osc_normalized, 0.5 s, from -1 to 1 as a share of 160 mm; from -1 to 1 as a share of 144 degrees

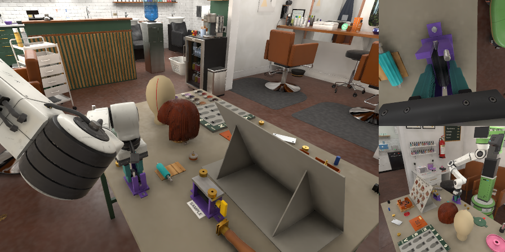R 647 -62 34, 0 0 -100, -99 16 0, 30. Base. Camera 389 -614 550, 59 64 -49, 74 -68 1

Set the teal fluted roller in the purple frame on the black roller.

[-0.001, -0.001, 0.074, 0.000, 0.000, 0.000, 0.15, 0.000, 0.000, 0.000]
